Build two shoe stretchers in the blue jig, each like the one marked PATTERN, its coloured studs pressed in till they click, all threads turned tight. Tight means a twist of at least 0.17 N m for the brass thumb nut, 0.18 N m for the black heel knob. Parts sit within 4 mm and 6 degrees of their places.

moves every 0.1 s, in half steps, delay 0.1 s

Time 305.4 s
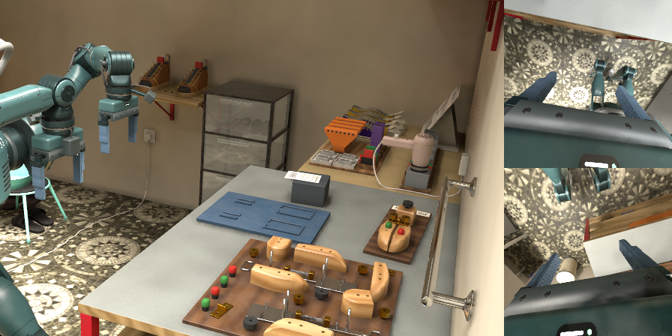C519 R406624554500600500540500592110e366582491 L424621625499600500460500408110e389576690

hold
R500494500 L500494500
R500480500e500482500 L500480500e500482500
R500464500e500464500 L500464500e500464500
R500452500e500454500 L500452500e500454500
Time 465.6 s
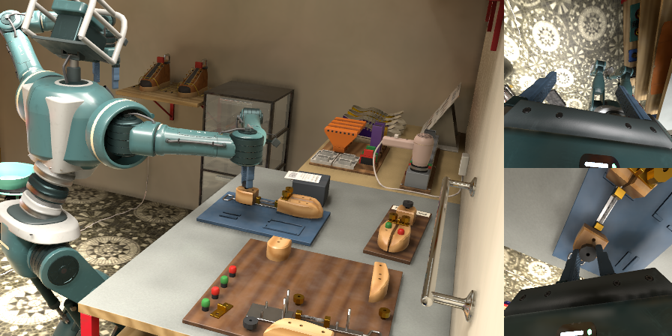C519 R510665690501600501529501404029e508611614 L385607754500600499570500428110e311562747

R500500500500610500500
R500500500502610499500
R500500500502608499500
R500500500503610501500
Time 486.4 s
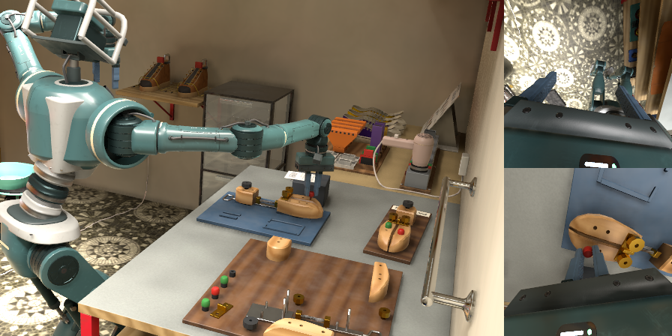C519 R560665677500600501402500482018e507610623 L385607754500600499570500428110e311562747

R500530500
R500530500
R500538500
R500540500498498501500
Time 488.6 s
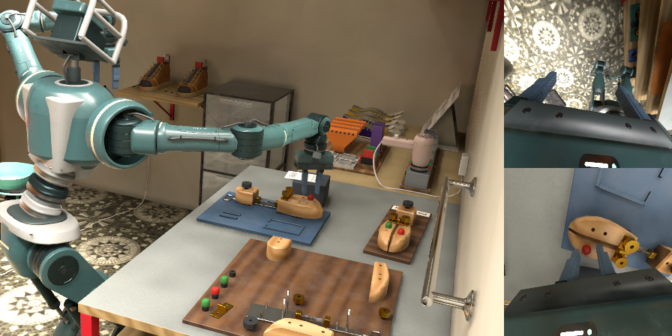C519 R559661675501600501402501482031e508608618 L385607755500600499570500428110e311562747

R444490389
R440496387499502503500
R440500387
R441500386499502503500
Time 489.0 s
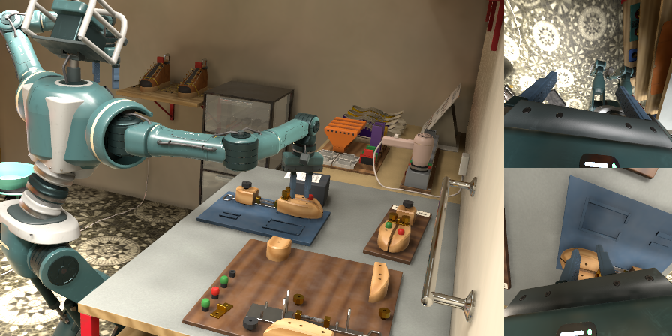C519 R547658652501600501401501483031e503608591 L385607754500600499570500428110e311562747

R441500386
R441502386
R440502384498502501500
R440500387e412512414
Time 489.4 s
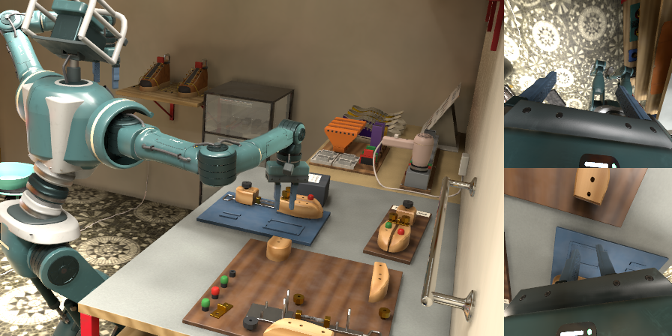C519 R535658628501600501401501484031e489609567 L385607754500600499570500428110e311562747

R439500385e405516421 Le501504497
R440500384501502502500e398518432
R440500384e393512440
R440502384499502503500e390510449
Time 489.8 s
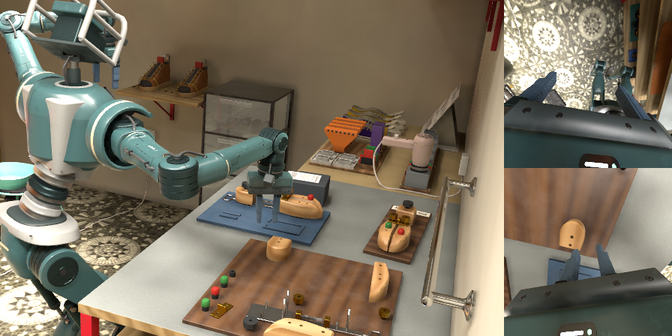C519 R522658603501600500401501486031e469612550 L385607754500600499570500428110e311563747

R440502384e390516461
R441504386e388498469
R441512388498502501500e394482479
R447522398e402488487
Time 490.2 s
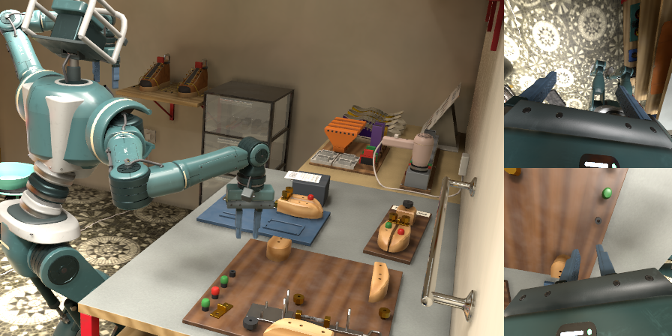C519 R510658579500600501401500486031e445614541 L385607754500600499570500428110e311562747

R458534420e429500496
R472544444e452508500 Le499496498
R486542471e477508501
R495530489e491506501
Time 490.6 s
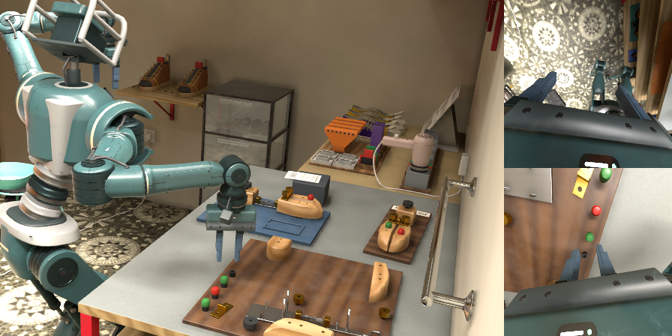C519 R501665561500600500401500487031e428614540 L385607754500600499570500428110e311563747

R498516497
hold
hold
hold
